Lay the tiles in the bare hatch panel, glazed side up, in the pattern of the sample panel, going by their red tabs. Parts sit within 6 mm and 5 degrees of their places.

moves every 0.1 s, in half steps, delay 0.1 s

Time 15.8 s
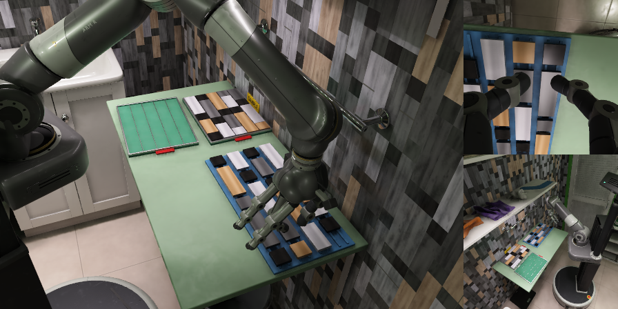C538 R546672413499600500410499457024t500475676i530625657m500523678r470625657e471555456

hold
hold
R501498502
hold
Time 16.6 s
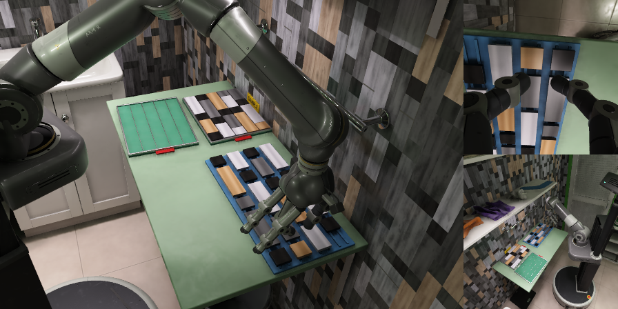C538 R549676413500600500410500457024t500475676i530625657m500523678r470625657e473558455

R513562508
R511542507499502498500
R508518504
R503504501
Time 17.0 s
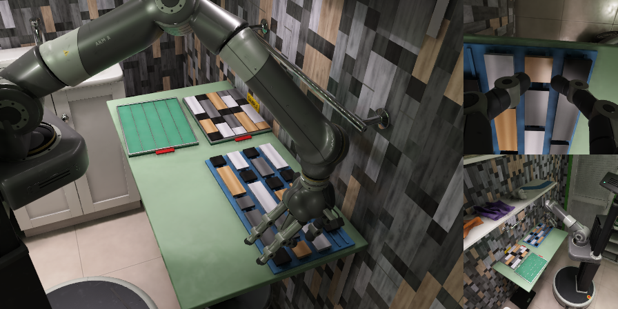C538 R552687414500600500409500458024t500475676i530625657m500523678r470625657e478567456

hold
R500500500
hold
R497502499
R497514499500502500500
R497524499
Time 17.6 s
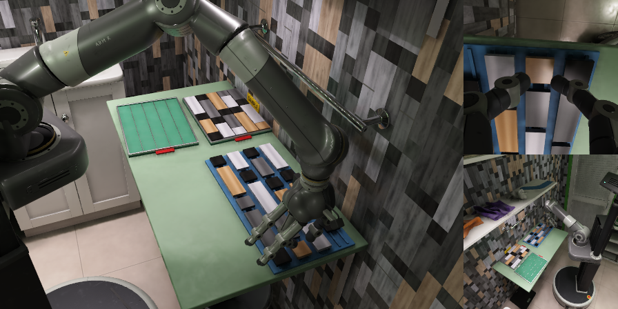C538 R552688414500600500409500458024t500475676i530625657m500523678r470625657e478567456

R497524499
R499516498t500504500m500496500
R500510500t500505500m500495500
Rm500495500
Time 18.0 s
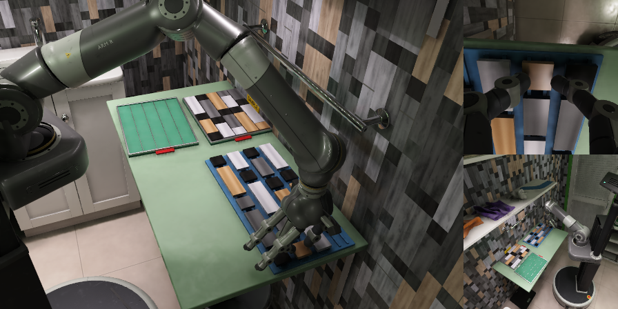C538 R551692414500600500409500459024t500475676i530625657m500523678r470625657e479570456

R498504501t500505500m500495500
Rt500505500m500494500
Rt500499500
Rt500500499m500493499
Rt500504499i500499501m500494498r500499501
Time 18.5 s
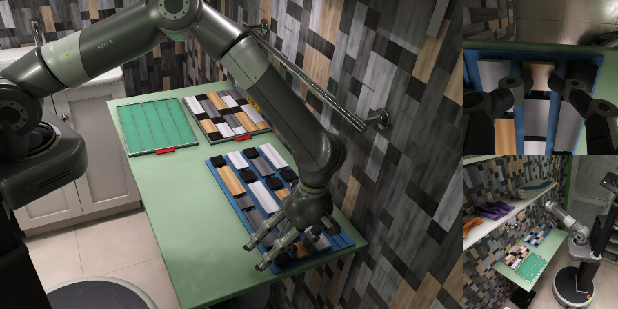C538 R551692414500600500409500459017t500478677i530625657m500519679r470625657e479569456

Rt500510497i500495505m500489495r500495505
R501502502t500515495i500493506m500483492r500493506
R499494503i500493506m500481492r500493506
R497486503i500492506m500481492r500492506
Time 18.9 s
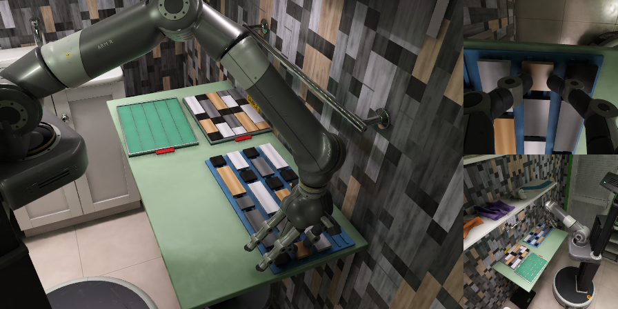C538 R552692414500600500409500459017t500478676i530621660m500518679r470621660e479569456

R491480511i500492506r500492506
R483480525i500492506r500492506
R471484544501502502500i500492505r500492505
R460488561i500492505r500492505
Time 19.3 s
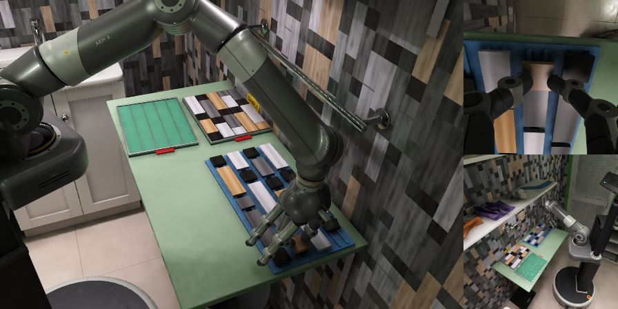C538 R550689417500600500409500459017t500478676i530612667m500518679r470612667e477566458

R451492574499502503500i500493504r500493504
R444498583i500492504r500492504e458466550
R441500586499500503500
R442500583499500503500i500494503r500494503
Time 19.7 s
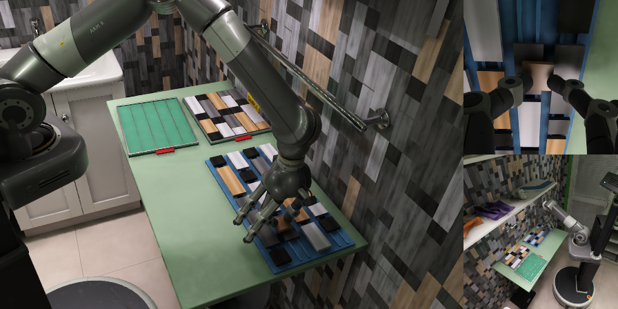C538 R539687432499600500408499461017t500478676i530603672m500518679r470603672e469559468

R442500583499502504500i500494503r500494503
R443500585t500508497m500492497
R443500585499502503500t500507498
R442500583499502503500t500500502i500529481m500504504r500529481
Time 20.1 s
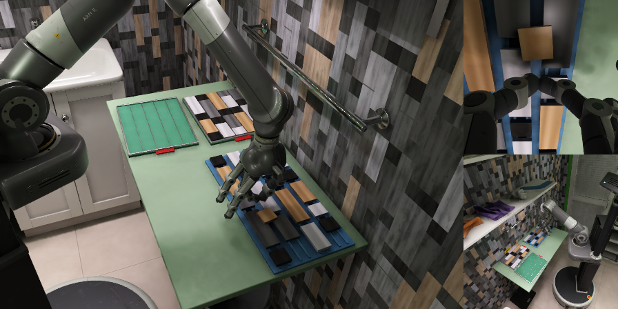C538 R526687451498600499408498462000t500487674i530596676m500506674r470596676e458553479

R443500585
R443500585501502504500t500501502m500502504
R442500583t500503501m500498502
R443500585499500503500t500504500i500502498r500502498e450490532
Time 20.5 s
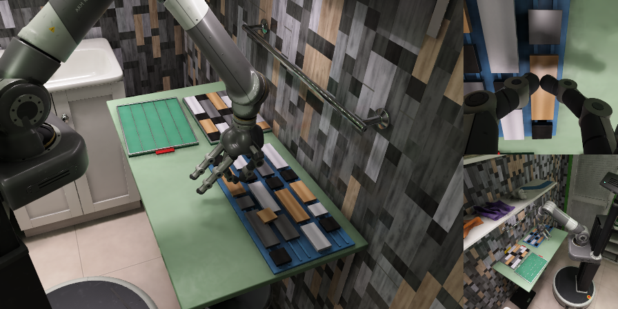C538 R513687470496600499407496463000t500486675i530623659m500509678r470623659e447550490

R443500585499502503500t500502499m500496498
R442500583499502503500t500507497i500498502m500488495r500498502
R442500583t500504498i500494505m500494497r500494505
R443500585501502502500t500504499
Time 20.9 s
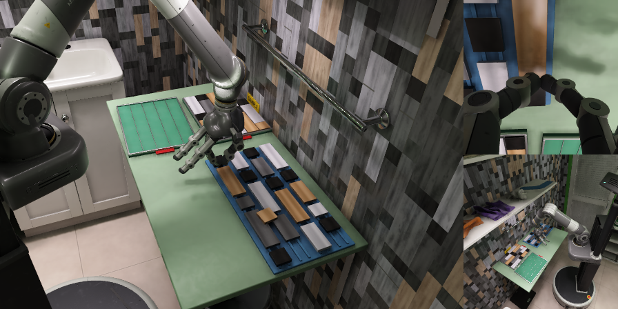C538 R500687489495600498407495464000t500488676i530622659m500508678r470622659e434548497

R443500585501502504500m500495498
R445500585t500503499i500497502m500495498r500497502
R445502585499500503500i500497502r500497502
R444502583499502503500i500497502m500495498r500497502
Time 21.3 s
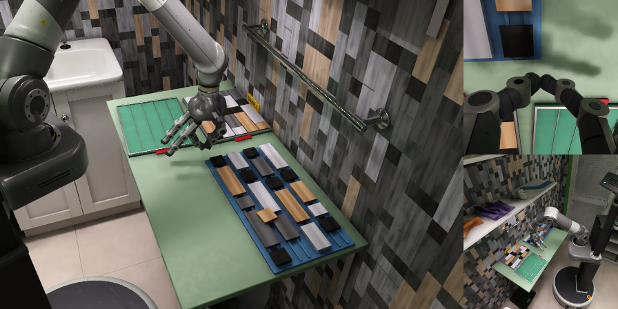C538 R487687508494600498407493465000t500488676i530617664m500508678r470617664e422548504

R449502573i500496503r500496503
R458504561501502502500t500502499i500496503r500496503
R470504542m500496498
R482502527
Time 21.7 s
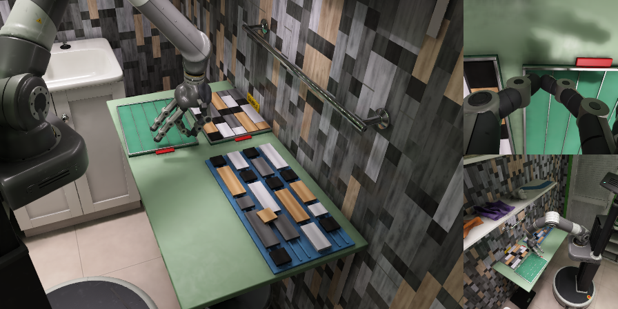C538 R476688525492600497406492467000t500488676i530613667m500508678r470613667e412550509

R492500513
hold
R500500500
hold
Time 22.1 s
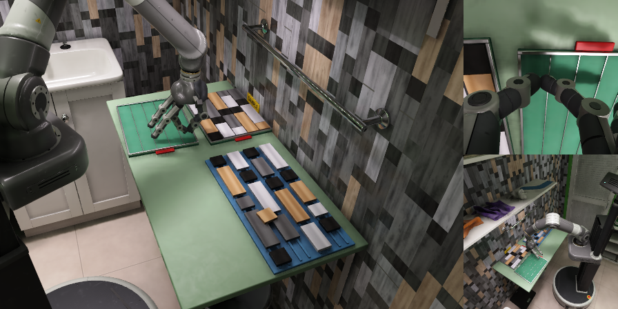C538 R473688528492600497406492467000t500488676i530611668m500508678r470611668e410551510

R501498497i500500499m500496498r500500499
R509492484t500497499i500504497m500501499r500504497
R519486470500498500500t500490500i500510492m500510500r500510492e518484483
R531484454500496500500t500485500i500513490m500516500r500513490
R540488439501496497500i500511492r500511492
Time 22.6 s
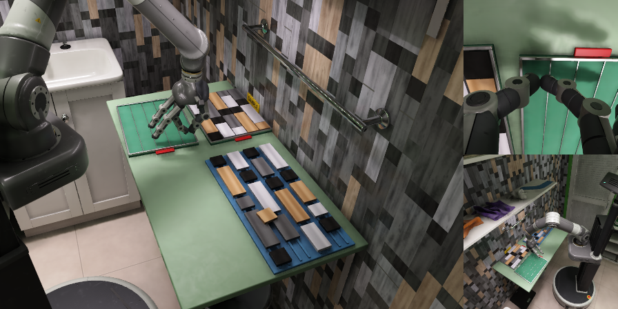C538 R475687525492600497406492466001t500486675i530614665m500510678r470614665e412549508

R550496425501496497500t500492500
R556498417501494497500
R559500412499494498500t500499500m500501500
R558500410499496498500
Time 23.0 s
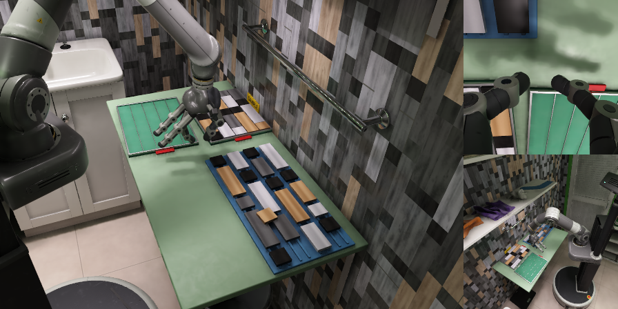C538 R486685510494600498408494462026t500474676i530624657m500524678r470624657e421546503

R556500411501496497500
R559500412501494497500t500501500m500499500
R559498412501494497500
R557500413501494497500
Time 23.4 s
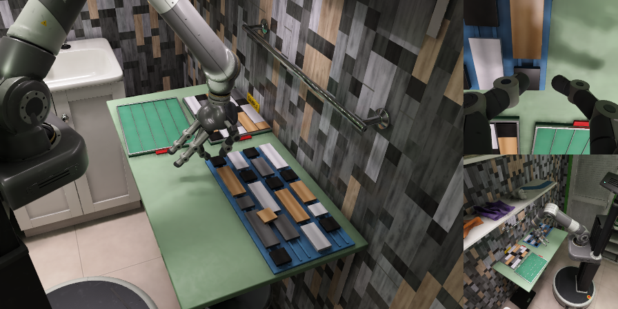C538 R499685490495600498409495459027t500474676i530624658m500524678r470624658e433546496

R557500413501494497500e555502458
R559500412501496497500e555504456
R559500412501496497500e553508456
R557500413499494496500e550510455
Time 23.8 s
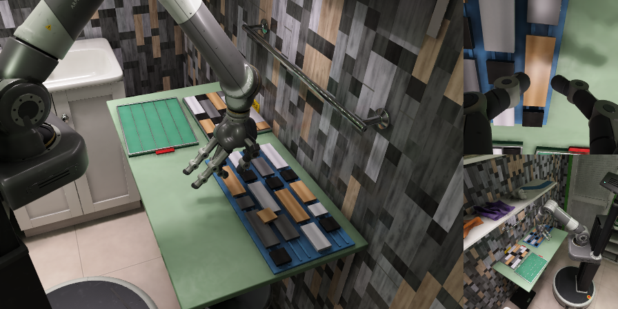C538 R512685470497600500411497454025t500474676i530624658m500523678r470624658e446547487

R557498413499494496500e549512453
R557498415501496497500e548516456
R551500421501496497500
R541500435501496497500
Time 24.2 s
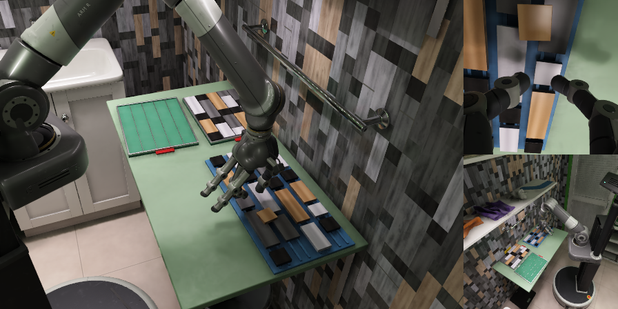C538 R525685451498600500413498451025t500475676i530624658m500523678r470624658e457550477

R529500456
R518500473499498498500
R508500487
hold
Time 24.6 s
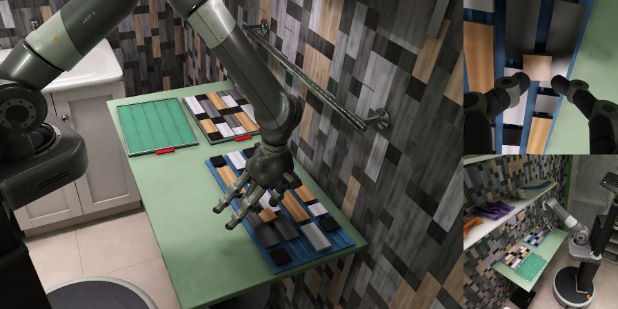C538 R532685440499600500414499449025t500475676i530624658m500523678r470624658e463553471

hold
hold
R501512502499498498500
R501524504
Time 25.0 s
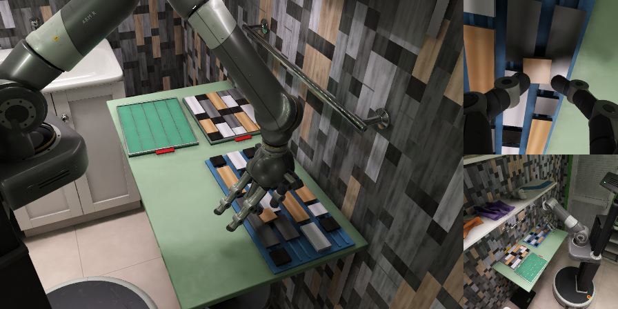C538 R532685439500600500414500448025t500475676i530624658m500523678r470624658e463552470

R501524504
R501518502t500504500m500496500
R499510498t500505500m500495500
R500504500500498500500m500495500
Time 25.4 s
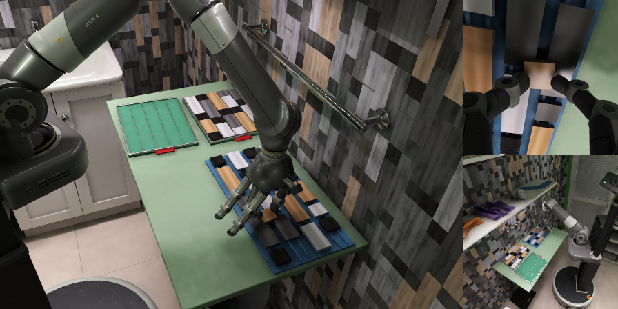C538 R532690440500600500415500448024t500475676i530624658m500523678r470624658e465555471

Rt500505500m500495500
Rt500504500m500495500
Rt500502499m500496498
Rt500506498i500498502m500490496r500498502
Rt500510496i500494505m500483493r500494505
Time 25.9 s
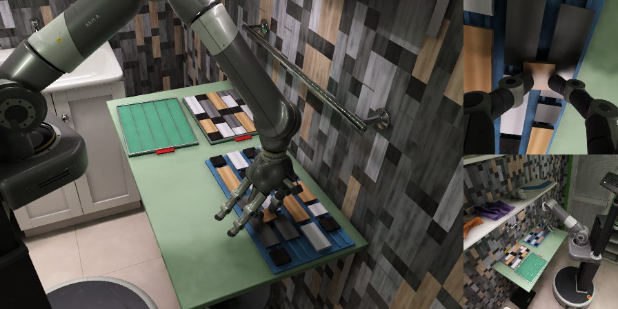C538 R532690440500600500415500447017t500479676i530624658m500519678r470624658e465555471

R500500500t500511496i500490508m500482493r500490508
R500498500i500491507r500491507
R500490500i500492506r500492506
R498484501i500492505r500492505
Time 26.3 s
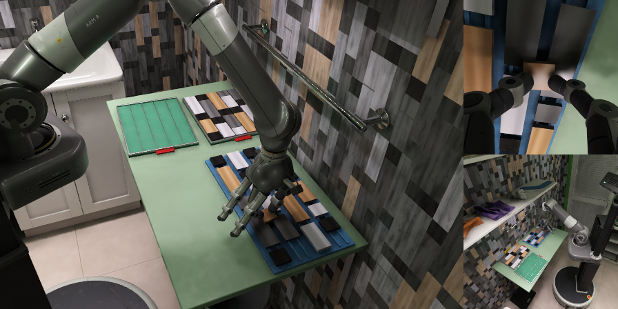C538 R532690440500600500415500447017t500479676i530615665m500519678r470615665e465555471

R491480510500502500500i500492505r500492505
R481482525i500492505r500492505
R469486546498502501500i500492505r500492505
R460490562499504503500
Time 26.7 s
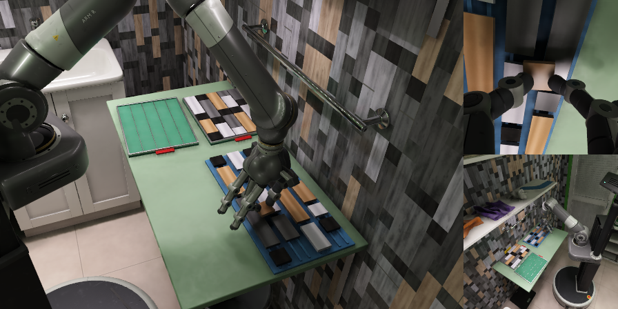C538 R530686444500600500415500448017t500479676i530606671m500519678r470606671e462552472

R452494576499506503500
R446498584499506503500
R441500588499506503500
R440500589499506503500
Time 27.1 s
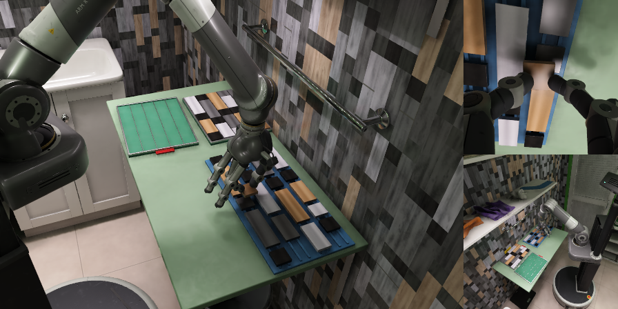C538 R518685461499600499413498452017t500479676i530601674m500519678r470601674e452548482

R441500588499506503500e449488537
R443500587499506504500
R443500587499506504500
R441500588499506503500
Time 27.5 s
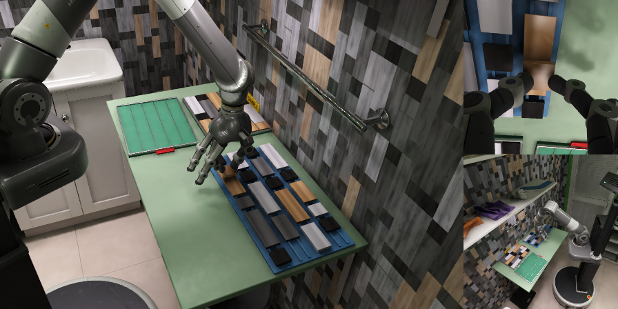C538 R505685481497600498410496456017t500479676i530600674m500519678r470600674e440546491

R440500589499506503500
R441500588499504503500
R443500587499504504500
R443500587501506504500
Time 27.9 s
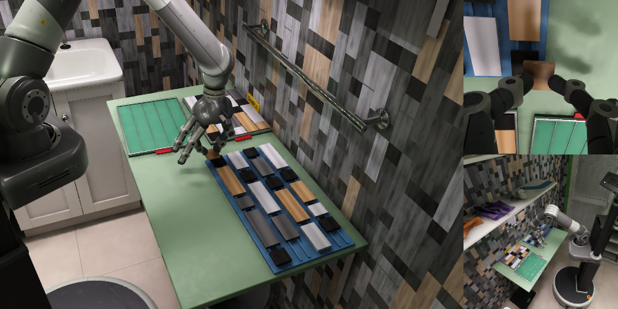C538 R492685500495600497409494460017t500479676i530600674m500519678r470600674e427546499

R445502587501506502500
R445506585499506503500
R448510577499506503500
R456512564501504502500
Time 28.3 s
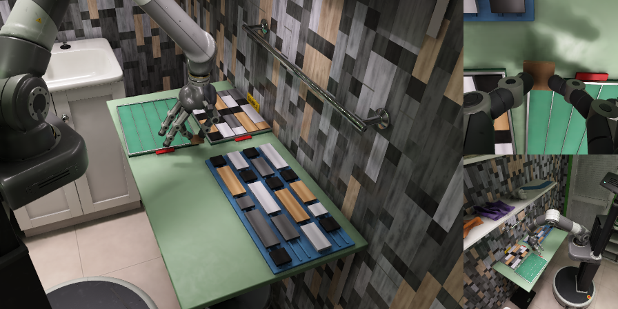C538 R480686520493600497407492465017t500479676i530600674m500519678r470600674e416548506

R470512542501502502500
R484508527
R493504515
hold
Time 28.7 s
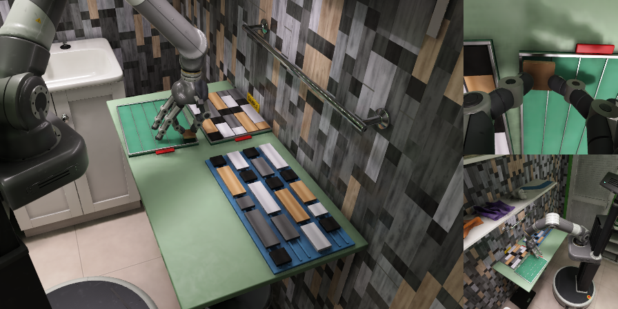C538 R474688528492600497406492466017t500479676i530600674m500519678r470600674e410551510

hold
R499500498
hold
hold
R502512499
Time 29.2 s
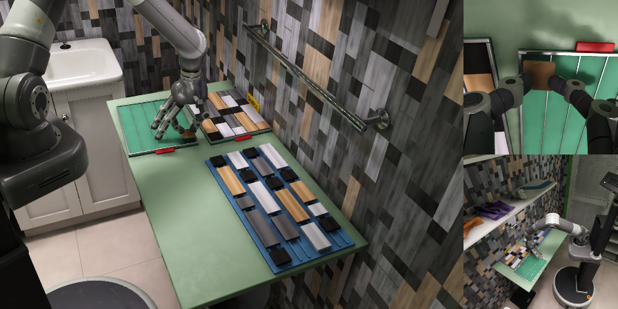C538 R473688529492600497406492466017t500479676i530600674m500519678r470600674e410551510

R504526499e516512505
R504524499
R501514497
R501506497
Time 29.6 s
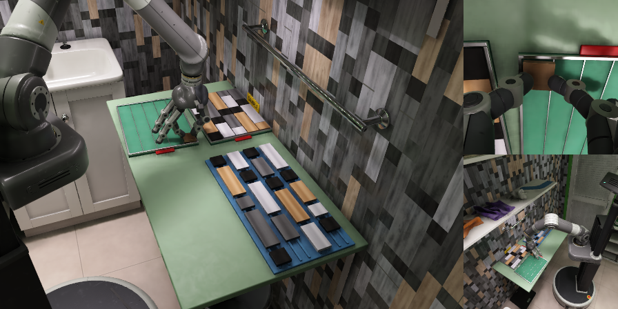C538 R474692528492600497406491466017t500479676i530600674m500519678r470600674e413553511

R504504499
R502502499504500492500
R497504497506500485500
R495504498504500488500t500507497i500506496m500487495r500506496
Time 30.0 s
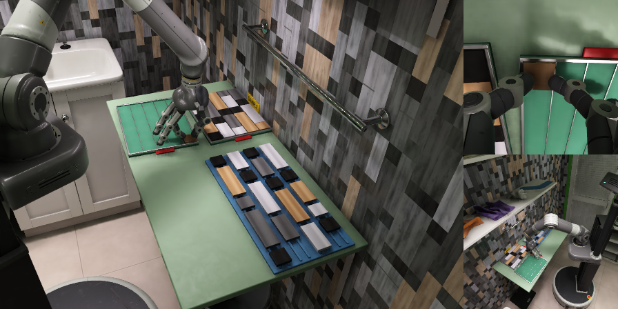C538 R475693528494600498406494466017t500479676i530600674m500520678r470600674e412553511

Rt500501499i500517489m500496498r500517489
Rt500496500i500518487m500503500r500518487
Rt500495500i500515489m500504500r500515489
Ri500511491m500504500r500511491
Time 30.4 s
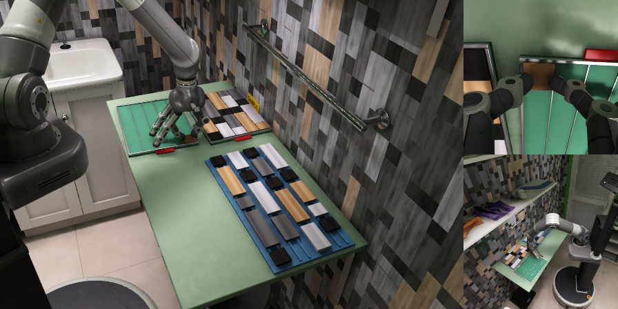C538 R474694528499600500406500466017t500479675i530613666m500520678r470613666e410551511

Rt500495501
R500500500i500505496m500501500r500505496
R500492500
R501484497
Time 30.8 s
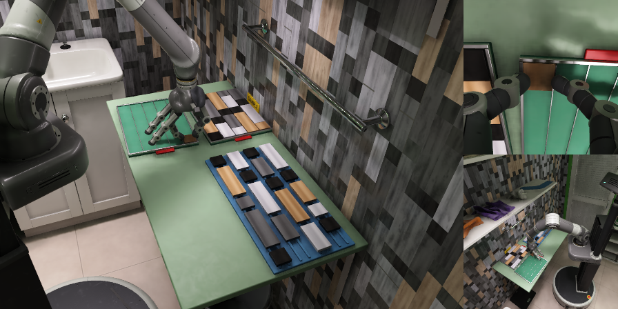C538 R474694528500600500406500466025t500474676i530624657m500523678r470624657e410552511

R509478489t500501500
R519474476
R533478461
R545486446500498500500
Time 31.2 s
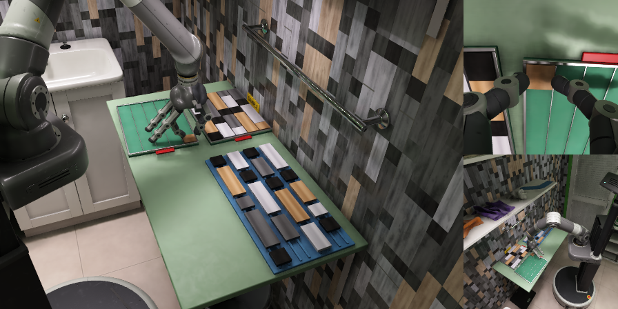C538 R476689525500600500406500466026t500474676i530625657m500523678r470625657e410549508

R556492434
R562496428500498500500
R562500423500498500500
R564500423
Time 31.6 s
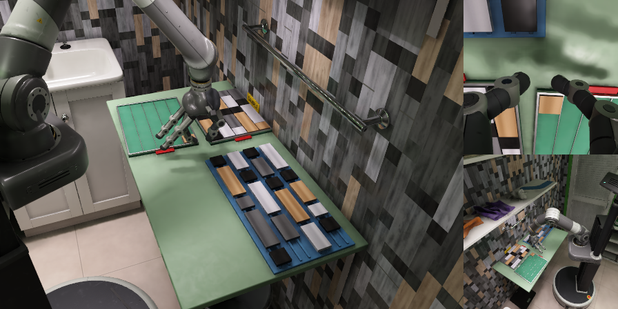C538 R488687512500600500407500464026t500474676i530625657m500523678r470625657e420547504

R565500425500498500500
R564500423
R564500423499498498500
R562500423499498498500
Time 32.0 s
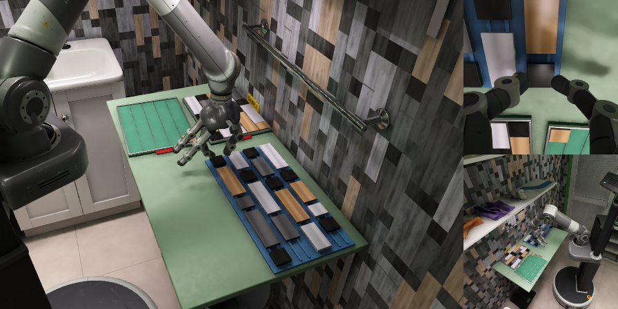C538 R502687494499600500407499463026t500474676i530625657m500523678r470625657e433548498

R562500423500498500500e559508463
R562500423500498500500
R564500423
R563500425499498498500
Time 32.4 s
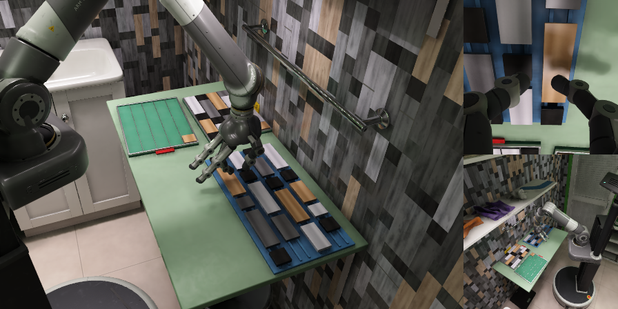C538 R516687477499600500408499461026t500474676i530625657m500523678r470625657e446550491

R556500434
R546498444500498500500
R533498461
R521500476
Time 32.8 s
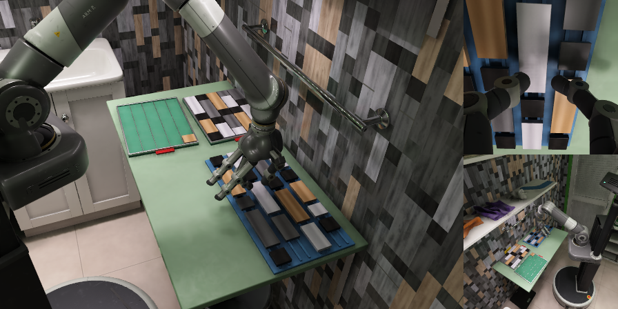C538 R529687462499600500408499460026t500474676i530625657m500523678r470625657e456554484

R509500489
hold
hold
hold
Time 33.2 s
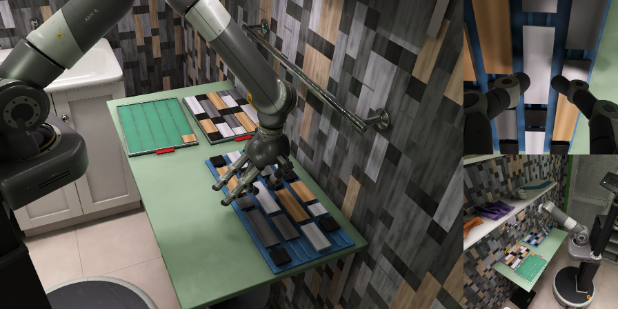C538 R531687459499600500408499460026t500474676i530625657m500523678r470625657e459556482

hold
R503514501
R503526501501498497500
R502526499
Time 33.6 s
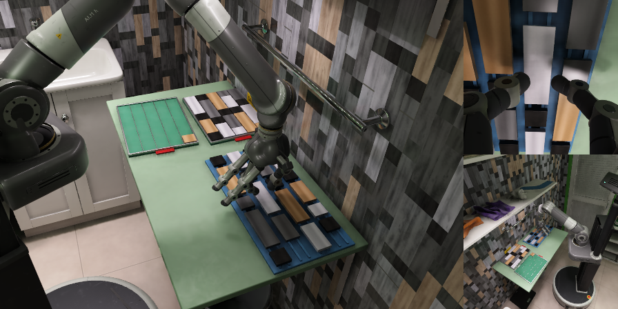C538 R531688459500600500408500460026t500474676i530625657m500523678r470625657e459556482

R499516498t500505500m500496500
R500508500t500506500m500495500
R499504503m500495500
Rt500506500m500495500
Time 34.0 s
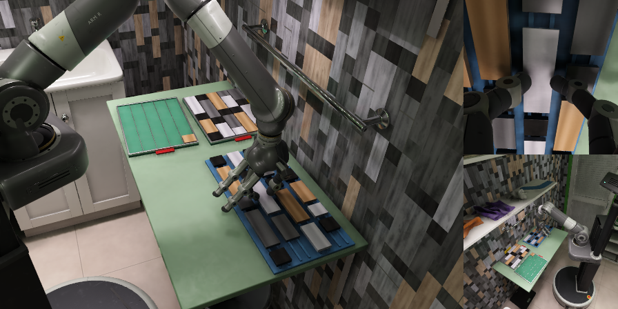C538 R532692459501600501409501459020t500477676i530625657m500521678r470625657e461558482

Rt500506500m500495500
R500504500t500503499m500496499
Rt500507497i500497503m500489496r500497503
Rt500511495i500493506m500483493r500493506
R500502500t500512495i500491507m500481492r500491507
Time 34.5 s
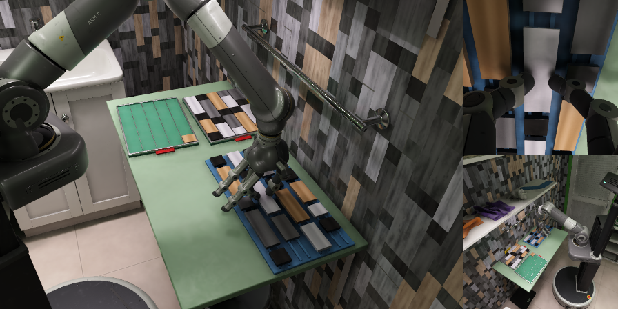C538 R532692459501600500409501459017t500480677i530625657m500520679r470625657e461558482

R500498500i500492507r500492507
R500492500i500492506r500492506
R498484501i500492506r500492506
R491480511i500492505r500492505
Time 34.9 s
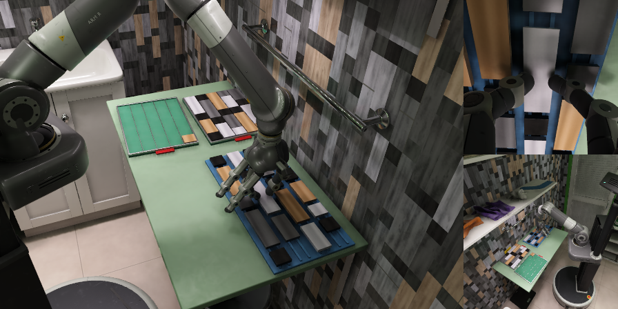C538 R532692459500600500409501459017t500480676i530615665m500520679r470615665e460558482

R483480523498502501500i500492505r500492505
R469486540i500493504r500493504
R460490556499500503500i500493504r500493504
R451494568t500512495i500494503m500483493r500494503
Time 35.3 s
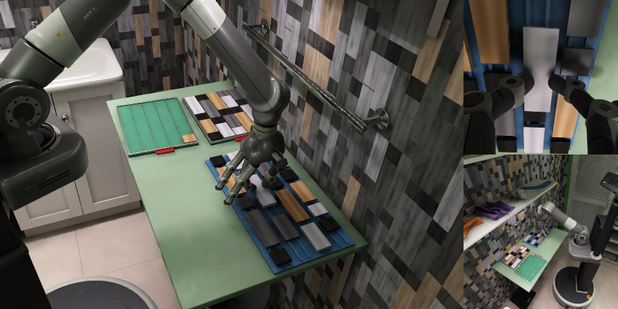C538 R528688464500600500408500460013t500481676i530606671m500517678r470606671e455554485

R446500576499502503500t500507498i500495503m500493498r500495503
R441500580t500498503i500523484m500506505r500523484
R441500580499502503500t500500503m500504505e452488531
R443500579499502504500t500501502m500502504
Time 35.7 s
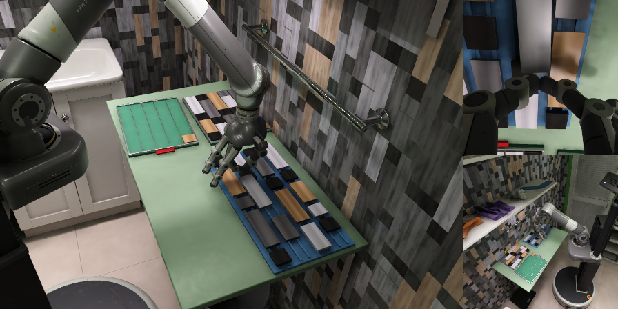C538 R516687481499600499408499461000t500487674i530604672m500507675r470604672e445552493

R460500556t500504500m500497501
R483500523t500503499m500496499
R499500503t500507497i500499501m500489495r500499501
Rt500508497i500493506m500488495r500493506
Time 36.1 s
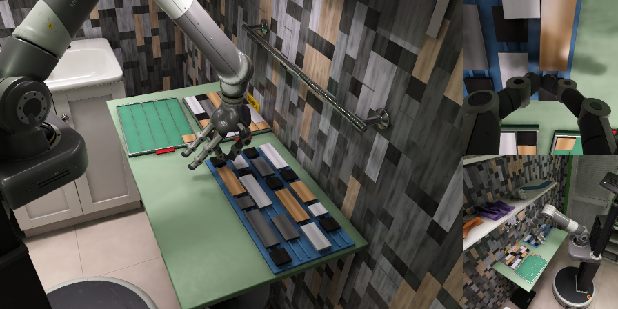C538 R507687493497600499408497461000t500488676i530623659m500509678r470623659e437550498

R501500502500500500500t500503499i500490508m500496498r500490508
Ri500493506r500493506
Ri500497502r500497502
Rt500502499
